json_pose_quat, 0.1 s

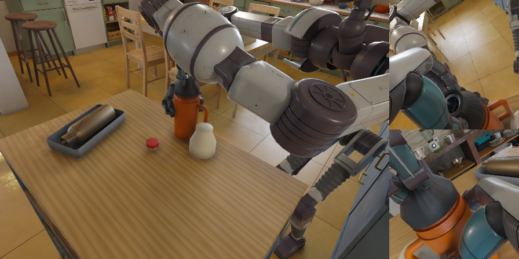R 612 -188 114, 11 86 -50, 99 -12 0, 84, tips 22 7 153, 30 110 155, 6 113 155. L 611 -185 241, 0 -1 -100, 83 56 0, 49, tips 22 -22 154, 34 -90 154, 9 -92 154. Base. Camera 922 501 581, -36 -72 -60, -91 41 5
{"right": {"position": [0.612, -0.188, 0.114], "rotation": [0.331, -0.648, -0.574, -0.376], "gripper": 0.084, "thumb": [0.022, 0.007, 0.153], "index": [0.030, 0.110, 0.155], "middle": [0.006, 0.113, 0.155]}, "left": {"position": [0.611, -0.185, 0.241], "rotation": [0.000, 0.471, 0.882, -0.003], "gripper": 0.049, "thumb": [0.022, -0.022, 0.154], "index": [0.034, -0.090, 0.154], "middle": [0.009, -0.092, 0.154]}, "base": [0.000, 0.000, 0.000]}

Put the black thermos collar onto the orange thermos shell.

{"right": {"position": [0.612, -0.187, 0.114], "rotation": [0.332, -0.647, -0.574, -0.376], "gripper": 0.069, "thumb": [0.024, 0.046, 0.148], "index": [0.030, 0.085, 0.154], "middle": [0.006, 0.097, 0.153]}, "left": {"position": [0.612, -0.186, 0.243], "rotation": [-0.002, 0.365, 0.931, 0.001], "gripper": 0.061, "thumb": [0.022, -0.015, 0.153], "index": [0.034, -0.098, 0.154], "middle": [0.009, -0.101, 0.154]}}
